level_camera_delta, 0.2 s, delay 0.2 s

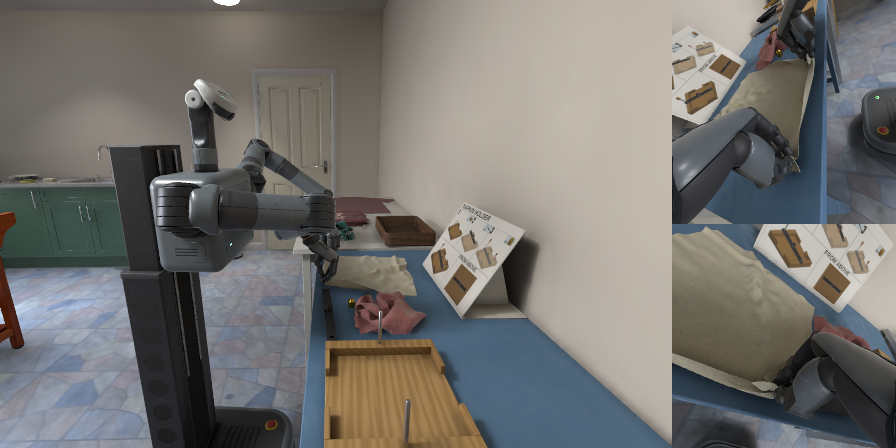R -38 471 1080, -10 99 0, 97 10 -24, 0, tips 15 35 121, 23 45 123, 6 45 124, -13 48 121. L -39 471 1350, -9 100 0, -59 -5 81, 0, tips 18 -43 120, 24 -56 123, 6 -43 122, -13 -48 121. Base. Camera 502, 0 25 97, 100 0 0

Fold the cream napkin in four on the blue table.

R499499500t504519493i499491495m500499498r500505500 L499500500500500500500t502488494i499509496m500499499r500495501 B500500500
